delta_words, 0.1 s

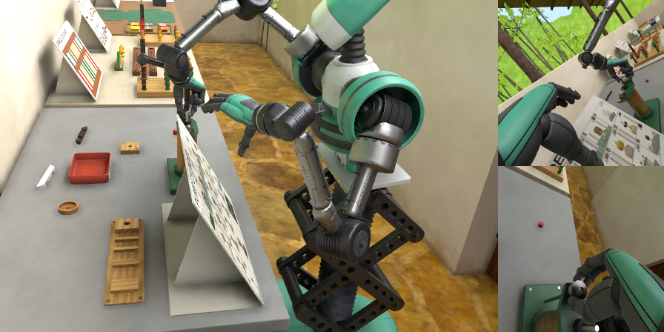R -152 528 1330, 1 100 -1, 35 0 94, 22, tips 17 27 124, 24 64 125, 4 63 124, -10 40 61, -21 40 56. L -16 419 978, -40 80 45, 54 60 -59, 96, tips 15 12 123, 21 -106 124, 4 -106 125, -13 -107 122, -28 -104 102. Base. Camera 1536, 3 46 89, 100 -7 0

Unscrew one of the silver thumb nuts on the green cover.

R right 1 away 3 ccw 28 close 14t501530489i498487496m502489496r500500497l500500499 L right 1 away 1 tipaway 0 B500500500
